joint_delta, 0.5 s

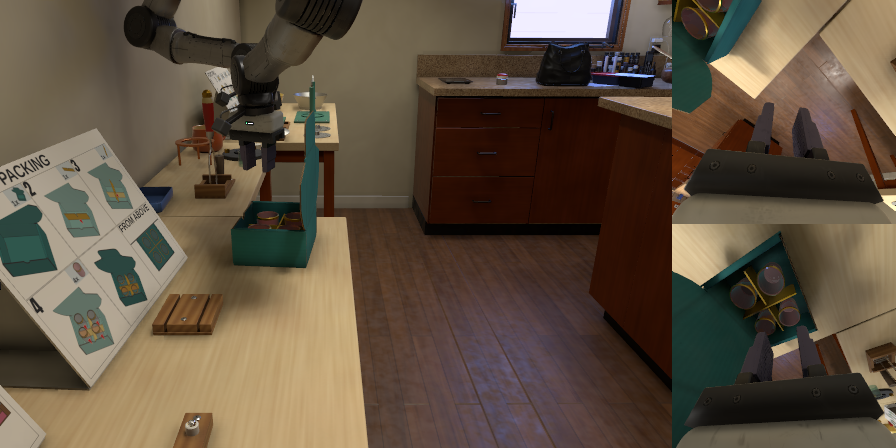R joints -36 39 -68 118 -23 -69 45, -80 -145 987, 4 4 -100, -56 83 1, 32. L joints -27 27 -60 120 -9 -72 61, 45 51 1002, 7 -21 -98, 5 98 -20, 26. Torso joints 691. Base. Camera -575 -1112 1256, 54 77 -35, 82 -58 1

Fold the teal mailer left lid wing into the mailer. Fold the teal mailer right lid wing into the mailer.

R440692458543369626532494 L547381632385870466638500 B500500500
